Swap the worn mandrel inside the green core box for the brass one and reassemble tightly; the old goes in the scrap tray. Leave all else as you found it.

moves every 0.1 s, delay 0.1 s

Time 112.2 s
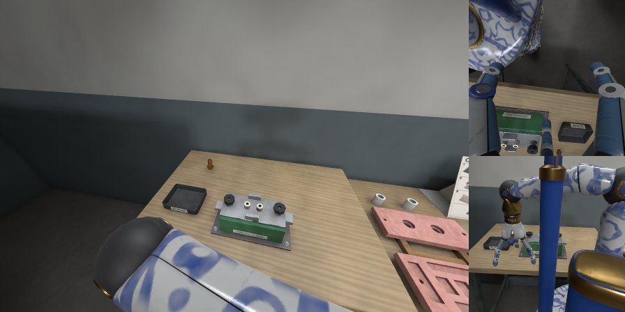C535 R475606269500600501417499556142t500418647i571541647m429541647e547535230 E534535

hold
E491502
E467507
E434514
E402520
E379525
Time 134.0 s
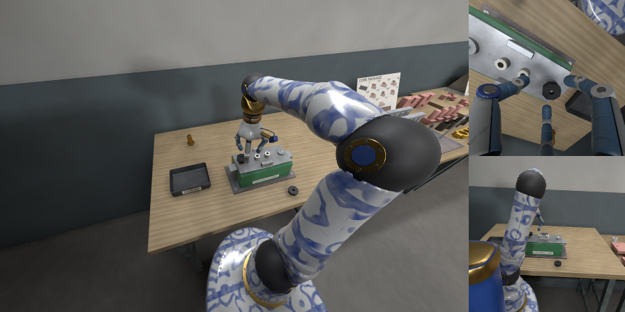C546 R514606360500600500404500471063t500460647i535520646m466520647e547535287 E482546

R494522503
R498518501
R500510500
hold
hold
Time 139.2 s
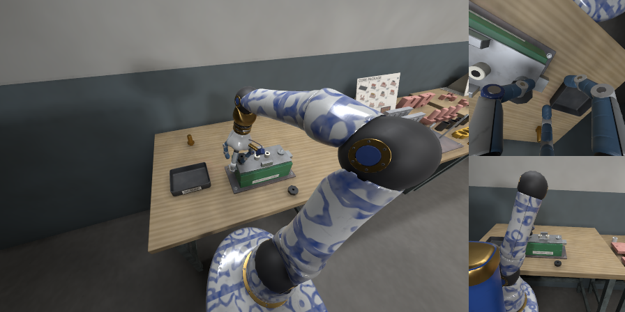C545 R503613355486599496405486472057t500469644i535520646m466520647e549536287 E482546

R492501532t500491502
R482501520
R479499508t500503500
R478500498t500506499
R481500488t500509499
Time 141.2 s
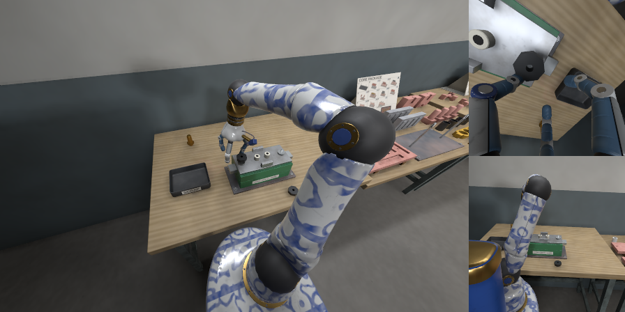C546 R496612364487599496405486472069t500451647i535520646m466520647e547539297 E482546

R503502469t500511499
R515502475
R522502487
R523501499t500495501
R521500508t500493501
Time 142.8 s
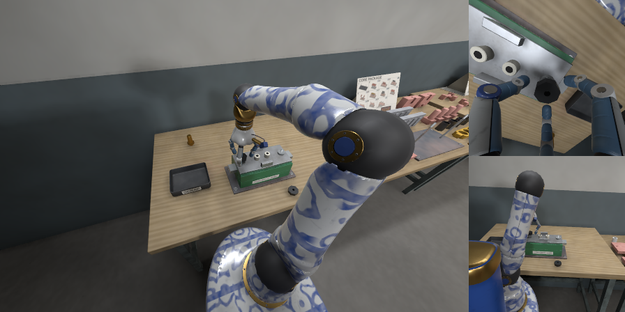C546 R509613362499600500404499472064t500460647i535520646m466520647e544535290 E482546

Rt500504500i496498500m504498500
R500500500t500504500i496498500m504498500
R500501500t500504500i496498500m504498500
Rt500504500i496498500m504498500e496499500
Rt500504500i496498500m504497500
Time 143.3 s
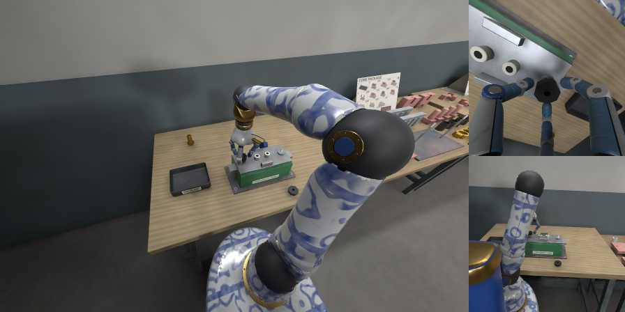C546 R509613362499600500404499472050t500468646i529517646m471517647e544535290 E482546

Rt500504500i496498500m504497500
Rt500504500i496498500m504497500
Rt500504500i496497500m504498500
Rt500501500i497498499m503498499
Rt500505498i492495497m508495497
Rt500510496i487492494m514492494
Rt500511496i487492494m514492494
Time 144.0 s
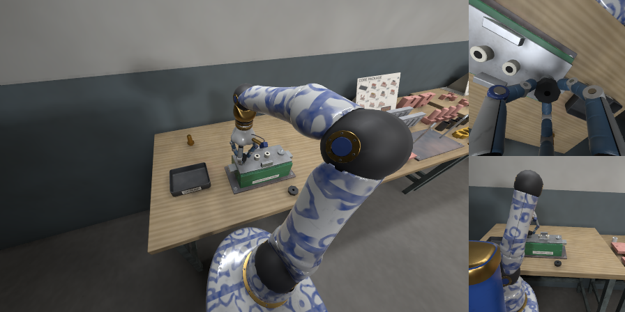C546 R509614362499600500404499472038t500473647i524514647m476513647e543535289 E482546

Rt500510496
Rm513493494
R500498500
R500491500
R500483499
R499480493
R497482485
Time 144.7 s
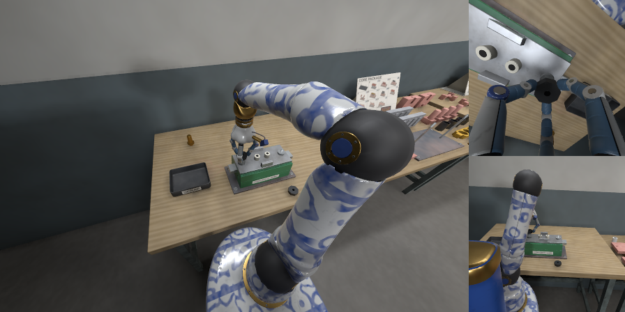C546 R509610362499600500404499472036t500474646i523513646m477512646e543535288 E482546

R494495474e498496478
R493510465499500499500e520502483
R493517460
R492526456
R492536457
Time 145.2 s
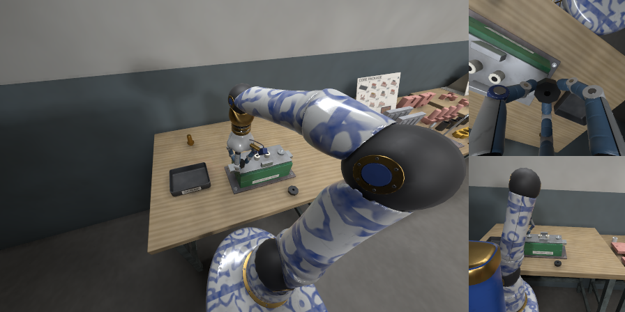C546 R506609347500600501404500472036t500474646i523513646m477512646e547534278 E482546

R493545464
R494549471
R496545477
R497536484
R499527492e490497506
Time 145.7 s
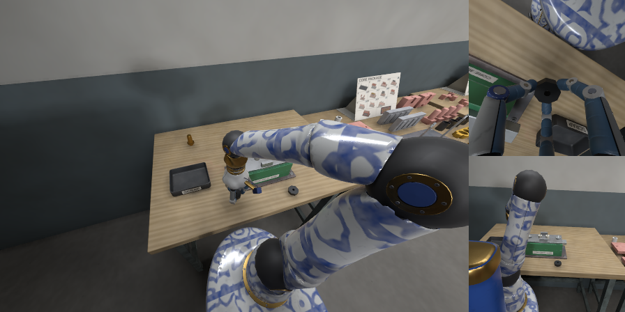C546 R502633329500600500404501472036t500474646i523513646m478512646e551534275 E482546

R500519498
R500512500
R500508500
hold
hold
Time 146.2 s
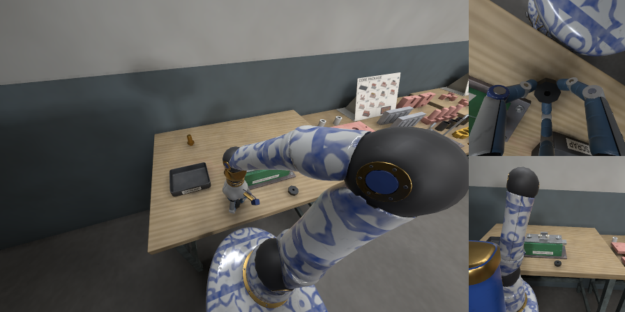C546 R501644327500600500404500472036t500474646i523513646m478512646e545533277 E482546

hold
R500500500t500506498i491496497m508496497
Rt500501499i498499499m502499499
Rt500499500i501500500m499500500
Rt500499500i501500500m499500500
Rt500498500i501501500m499501500
R500497500t500498500i502501500m498501500
R501483502t500493500i506504500m494504500
R504467506500500499500t500488500i510506500m489507500
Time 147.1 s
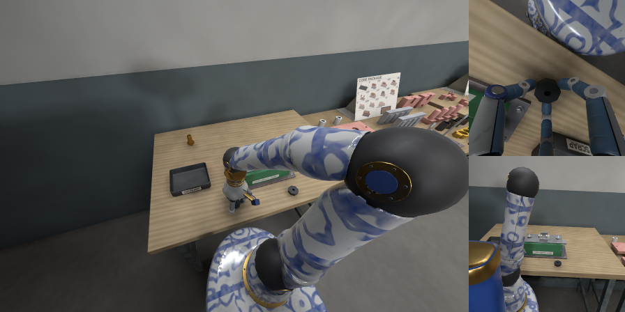C546 R501643327500600500404500472042t500471646i526514646m475514646e545533277 E482546

R511457513501500497500t500484500i513508500m486509500
R517453521501500496500t500483500i515509500m484509500
R522452527501500495500t500482500i516509500m484509500
R524455531502500493500t500482500i516509500m484509500e499500501
R528464536502500492500t500483500i516509500m484509500
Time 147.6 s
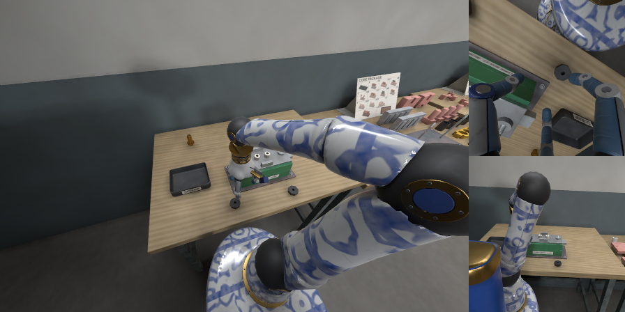C546 R507623334504600502404504472081t500451646i542524647m458524647e555536273 E482546

R533474542502500491500t500485501i516509500m484509500
R536484545503499490500t500488500i512507499m488507499
R536492545503499490500t500493500e456491512
R530494537503500492500m498502500e442492508
R522495527504500494500t500498500m499501500e422496503
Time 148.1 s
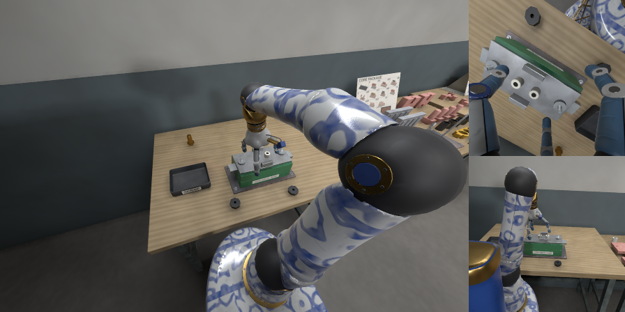C546 R528608357519598505406520472134t500425647i565537647m435537646e540532278 E482546

R518497523504500494500t500499500e425504509
R518502524502500495500e448509519
R515513520502500496500t500501500
R510522512
R505523506
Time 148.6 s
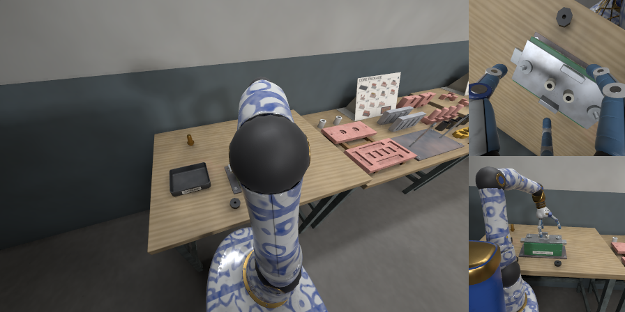C546 R538609369528596508408529472136t500423647i566538646m434538646e509534285 E482546

R502519502501500499500
R500510500
hold
R500500500
hold
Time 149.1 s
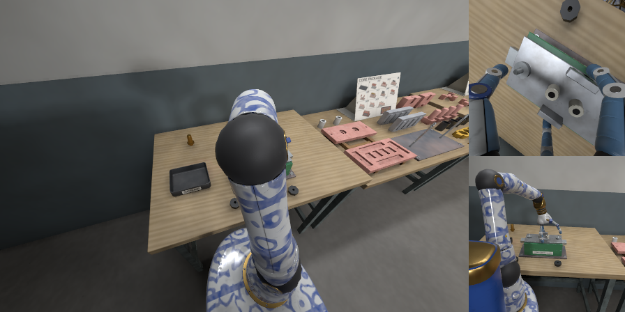C546 R539616371529595509409531473136t500424647i566538646m434538646e506536288 E482546

hold
R499499500t500503500i496498500m503498500
R498498499t500508500i491495500m508495500
Rt500511500i489494500m510494500
Rt500509500i489494500m510494500
Rt500506500i501501501m500501500
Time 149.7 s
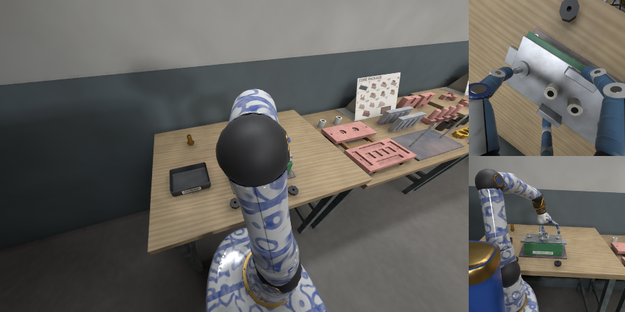C546 R539616371529595509409531473119t500434647i559534646m441534646e506535288 E482546

Rt500505500
Rt500505500
Rt500496500i493497501m506497501
Rt500504501i481489501m519489501
Rt500516500i467482499m532481499
Rt500526498i458477495m541477495
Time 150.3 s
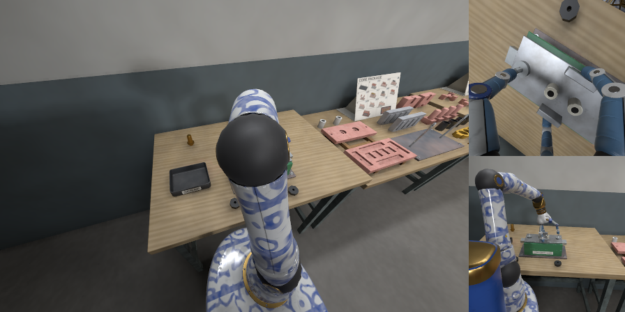C546 R539616371529595509409531473115t500438647i559533647m442533646e506535288 E482546

hold
R503498501500500500500t500509499
Rm540483495
Rt500477501i489498499m510499499
Rt500479500i490499499m509500499
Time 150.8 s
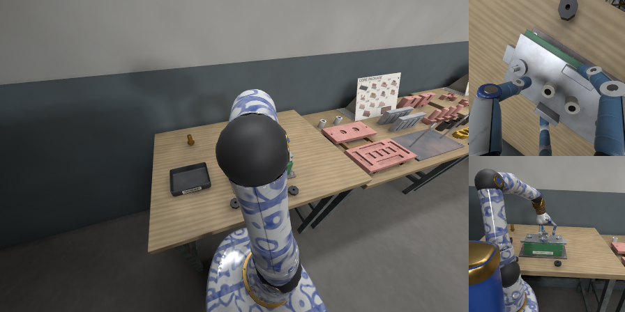C546 R538616371529595509409530472093t500464646i558527647m443526647e506535288 E482546

Rt500485500i487498499m510500499
Ri485498500m513499500
Ri483497500m516498500
Ri481497500m517497501
Ri479496500m519496501
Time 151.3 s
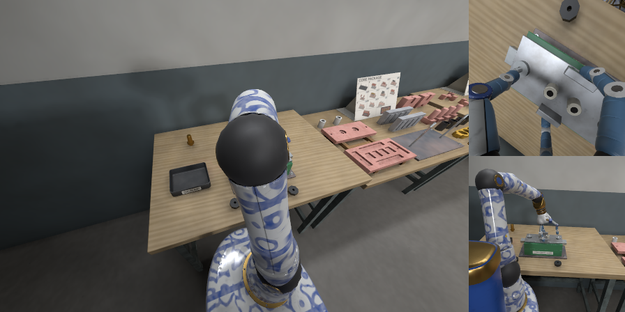C546 R539616371529595509409531472110t500443647i559531645m442531645e506535288 E482546

Ri477495501m520495501
Ri476494500m522494500
Ri474494500m524494500
Ri472493500m525493500
Ri470493500m527493500
Ri469492499m528492500
Ri467492499m530492500
Ri465492498m531492499
R500496500i464491498m533491499
R500488500i462491497m534491498
R500480500i461490497m536490498
R500478500i460490496m538490497
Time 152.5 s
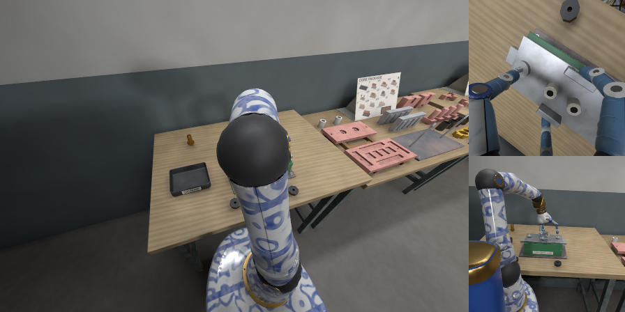C546 R539616371530595509409531472109t500443647i558531645m442531646e507535287 E482546

R500478500i458490496m539489497e503498497
R501477500i457489495m541489496
R507477502i455489495m542489495
R522480507i454489494m544489495
R536485512i453489493m546489494
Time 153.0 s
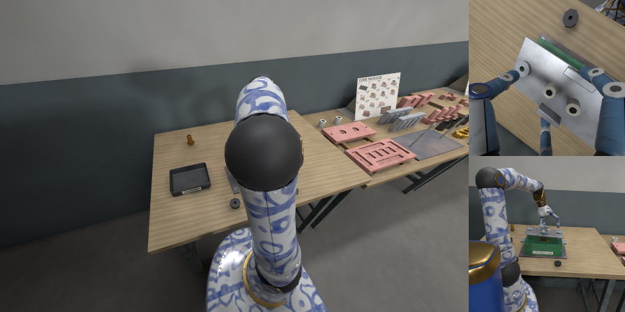C546 R540604371530595510409531473109t500443647i557530646m442530646e509534285 E482546

R548492516i452489493m547489494
R555496518i452489492m548489493e501511535
R558497519i451489492m549489493e506513539
R558498518m550489493e514514539
R558498518m551489492e521515538
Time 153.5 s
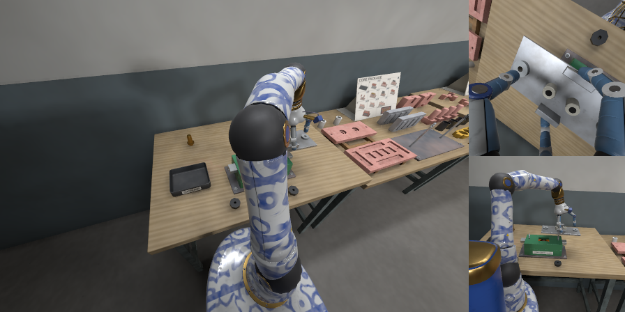C546 R566600380529595508409531472108t500443647i556530646m442529646e511539302 E482546

R557500518i450490492m551490492e526518538
R554508517e529520535
R550519516i449491492m552491492e529521531
R542532513e524520526
R532543510m552492492
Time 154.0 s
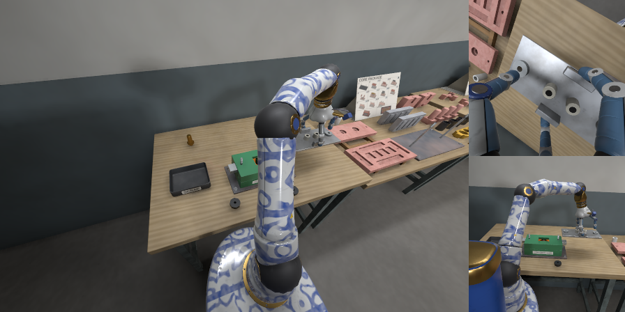C546 R597605389529595508409530472108t500443647i557530646m442529646e525550323 E482546

R521549507i449491491m552493491
R513548504i448492491m553493491
R508542502501501500500m553493491
R504532501m553493491e501510509
R500521500i447492491m553493491e499507507
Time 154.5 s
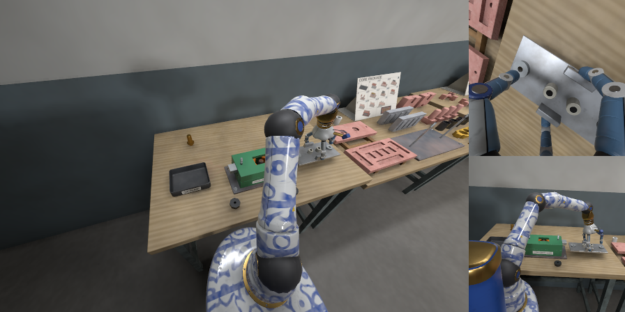C546 R609632393530595508409531473109t500443647i557531646m443531646e532559332 E482546

R498513500i447493491e499503503
R498508499m553493491e500502502
R499505499
hold
Ri447493491m554493491
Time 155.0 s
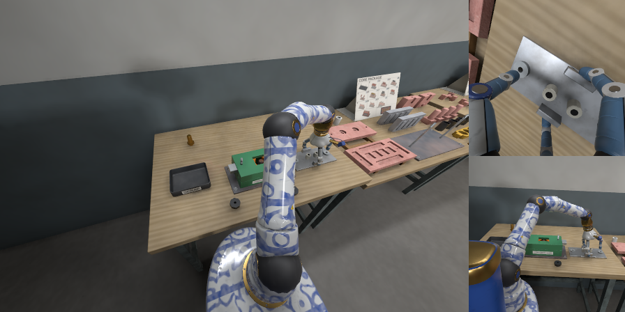C546 R609640393530595509409531473109t500443647i557531646m443532646e532562335 E482546

hold
Ri446494491
Ri492497501m508497501
Rt500494500i497500501m503500501
Rt500478497i511509498m489508498
Rt500461489i526519491m474518491
Rt500458482i533521484m468521484
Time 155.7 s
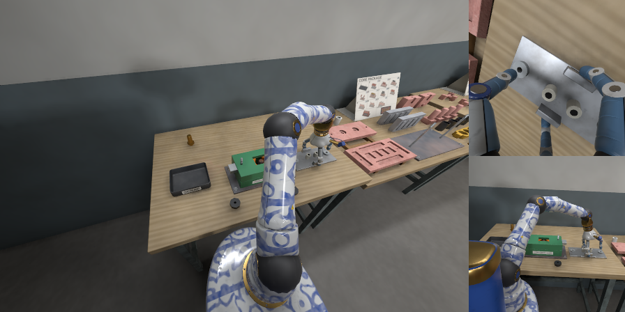C546 R609640393529595509409531473120t500434646i560533646m439533646e532562335 E482546

Ri526515484m474515484
Rt500487491
Rt500491493
Rt500496495
Rt500499498m499501499
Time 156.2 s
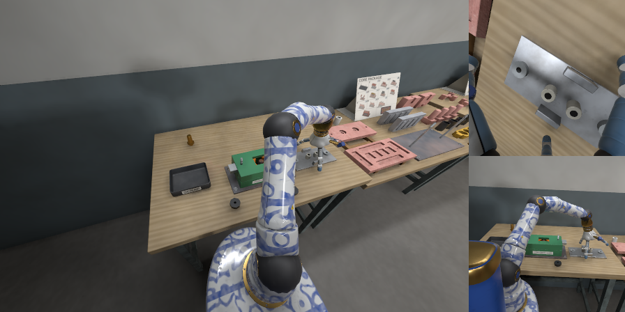C546 R609641393529595509409531473142t500392629i594554630m405554629e532562335 E482546

R500498500t500503501i497498502m503499502
R500486500t500508507i492495506m509495506
R498474499t500512510i490494507m512494508
R486469495501500498500t500505503m507496505
R472469491501500495500t500502501i500500499m501500500
